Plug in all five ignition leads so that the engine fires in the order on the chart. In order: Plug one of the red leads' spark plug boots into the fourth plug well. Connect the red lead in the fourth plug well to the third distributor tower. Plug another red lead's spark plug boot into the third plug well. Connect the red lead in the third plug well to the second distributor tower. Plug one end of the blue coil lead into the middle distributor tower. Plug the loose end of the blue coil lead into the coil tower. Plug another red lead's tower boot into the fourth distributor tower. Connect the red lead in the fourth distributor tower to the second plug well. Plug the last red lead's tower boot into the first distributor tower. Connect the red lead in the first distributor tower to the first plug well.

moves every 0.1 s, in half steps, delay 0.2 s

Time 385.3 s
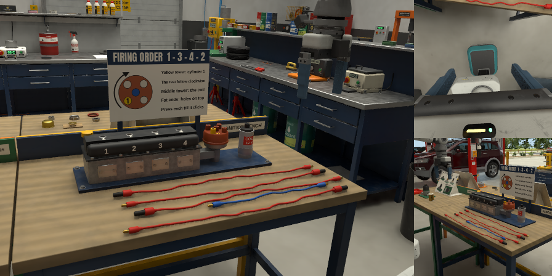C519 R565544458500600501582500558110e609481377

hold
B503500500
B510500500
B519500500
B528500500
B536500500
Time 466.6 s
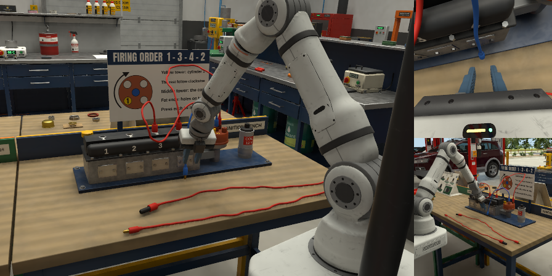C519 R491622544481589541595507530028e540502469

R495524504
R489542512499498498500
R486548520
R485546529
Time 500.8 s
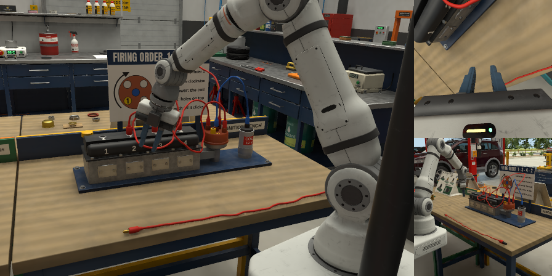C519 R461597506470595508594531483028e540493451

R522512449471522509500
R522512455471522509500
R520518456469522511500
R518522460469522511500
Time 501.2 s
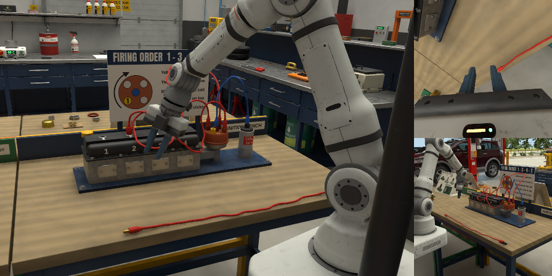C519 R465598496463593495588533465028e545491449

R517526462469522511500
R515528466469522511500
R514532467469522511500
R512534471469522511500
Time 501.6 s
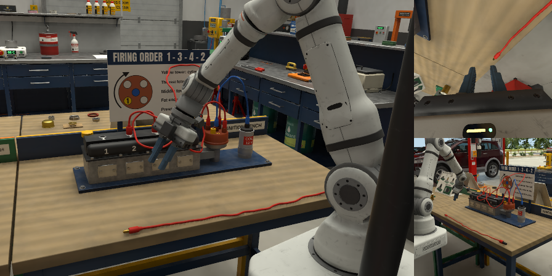C519 R469603486453586481577529443028e547490450

R512538474469522511500
R510542478472522511500
R509546479472522511500
R507548481471522512500
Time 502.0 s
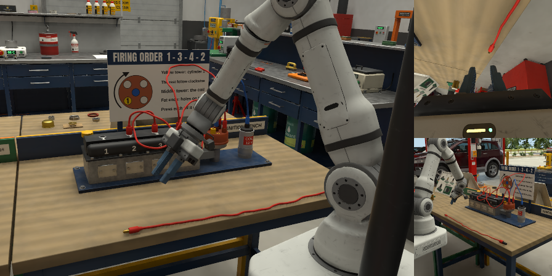C519 R471610480443577472564521426028e545493455

R507548483469522511500
R507546486474520509500
R505538488478518508500
R505526490484514506500
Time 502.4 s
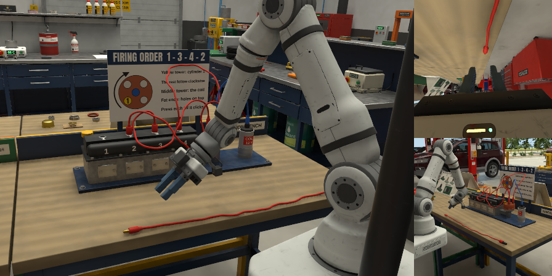C519 R473620476432565467550509414028e540499464

R505514496490508504500
hold
hold
R499500498
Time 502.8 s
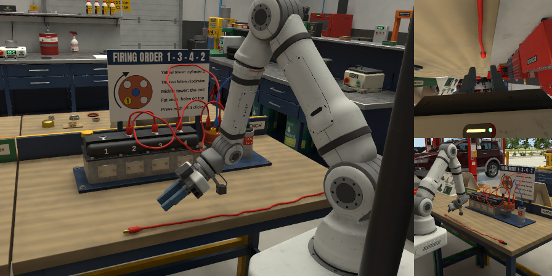C519 R474626474426558467541500409028e537504470

hold
hold
hold
R500500497
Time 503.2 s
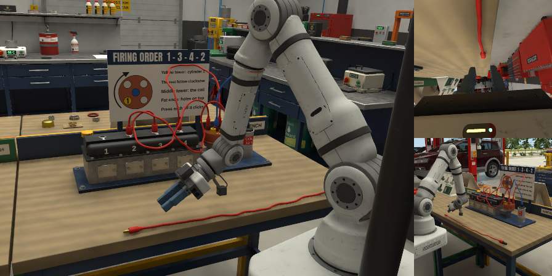C519 R474626474426558467541500409028e536505470

hold
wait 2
R486508493
R467516483
R445528473
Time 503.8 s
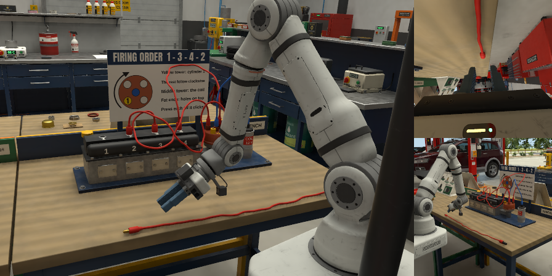C519 R474626474426558467541500409028e536505470

R433534468
R437544470498498501500
R451548477
R473542487
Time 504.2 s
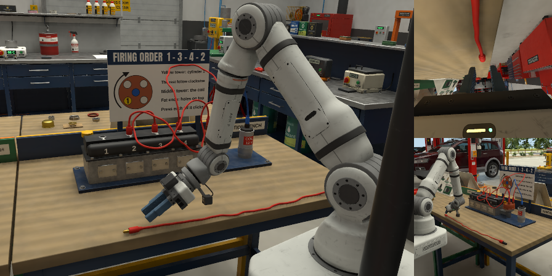C519 R462632469426558466541500409028e528509469

R488530492
R497514497
R498504501
hold
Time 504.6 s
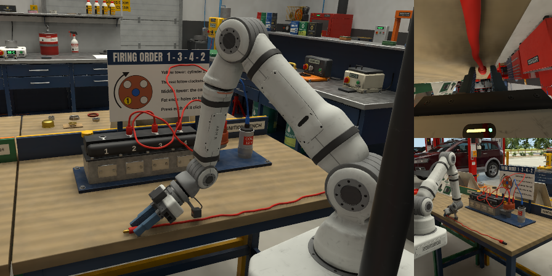C519 R457640466425557465542500409027e519517470

hold
R500504500502500499473
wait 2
R502504496499500498500
hold
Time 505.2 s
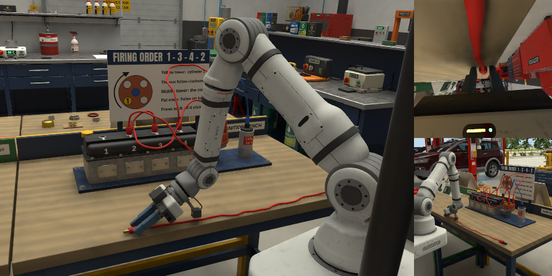C519 R456640467425557466542501409019e519517470

hold
R500494494500498497500
R502478496502496496500
R500450497506494498500
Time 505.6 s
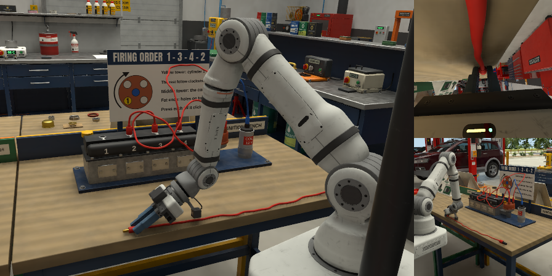C519 R456640467425557467541501409015e519517470

R503424500509494498500
R504406502512492495500
R508400503513488494500
R519402513518484493500
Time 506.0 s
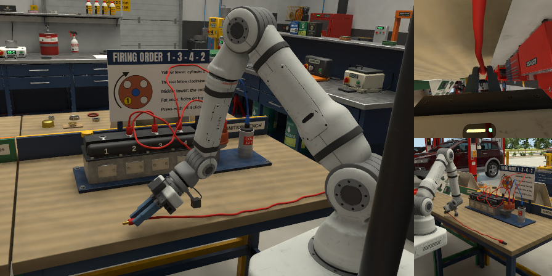C519 R456633466427559466544502410015e524509465

R532410525523482493500
R546420535528480492500
R554430541529478491500
R555436545529476488500
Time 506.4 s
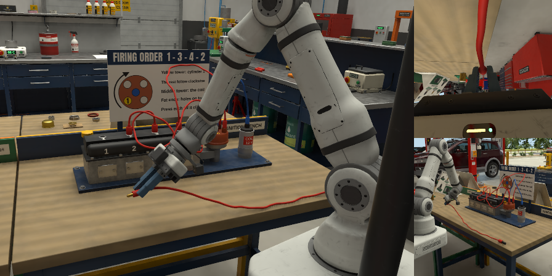C519 R460611469434567467553512416015e539495454

R556440547529476488500
R556444547531476489500
R554448551531476489500
R554456556531476489500
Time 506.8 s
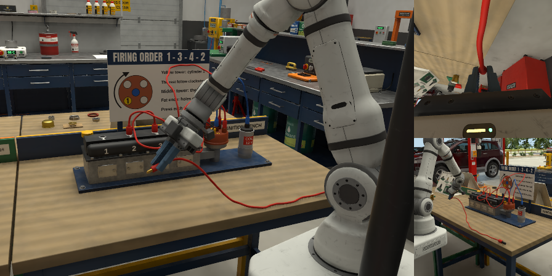C519 R470599476443577472565522428015e552488446

R551464562529476488500
R549470566529476488500
R546476569531476489500
R543484574531478489500
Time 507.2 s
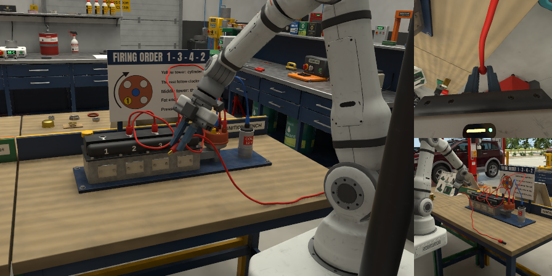C519 R483588488454587482579531447015e560484441

R541490578532478488500
R539498585532478488500
R539506588531476489500
R536510591531476489500
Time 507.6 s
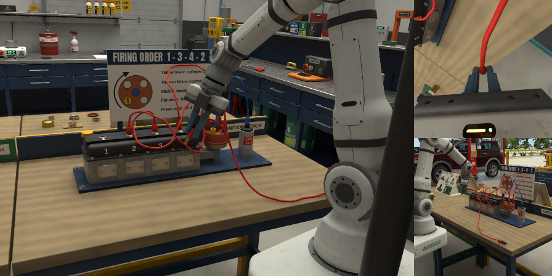C519 R493584503464593494589533468015e563484441

R536512593531478489500
R533512593531478489500
R534512595531476489500
R534510595532476488500
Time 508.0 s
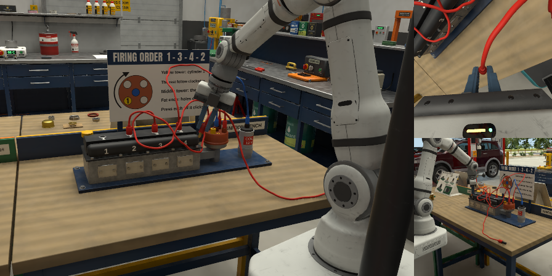C519 R501585521471595509595530490015e562485447

R534510592532478488500
R534510592532478491500
R533510593532478491500
R528512597531478489500
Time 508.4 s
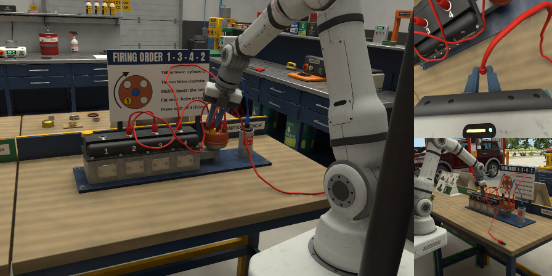C519 R509587540476594525597521511015e561488453

R523512599531478489500
R510514600526480491500
R497512598523484493500
R482512589517488496500
